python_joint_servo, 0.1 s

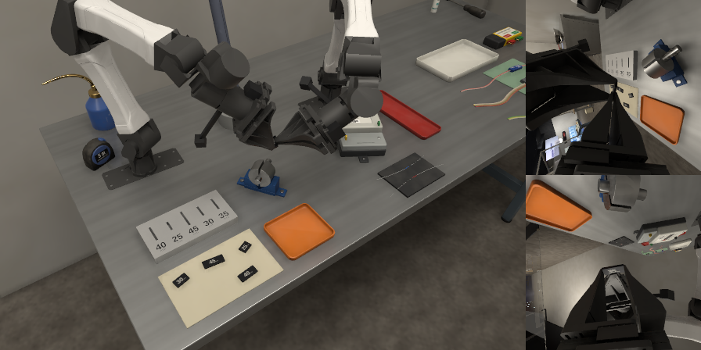R joints 31 -22 124 29 63 -22, 306 -80 173, 34 73 -59, -91 42 -1, 34. L joints 35 19 90 38 39 32, 317 -57 176, -17 -84 -52, 22 49 -85, 3. Camera 870 -440 731, -61 37 -70, 52 85 1
right.servo_j([0.539, -0.377, 2.160, 0.504, 1.101, -0.385])
right.gripper.move(0.034)
left.servo_j([0.604, 0.334, 1.564, 0.671, 0.673, 0.567])
left.gripper.move(0.003)

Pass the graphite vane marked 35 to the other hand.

right.gripper.move(0.031)
left.servo_j([0.604, 0.334, 1.564, 0.671, 0.674, 0.567])
left.gripper.move(0.014)
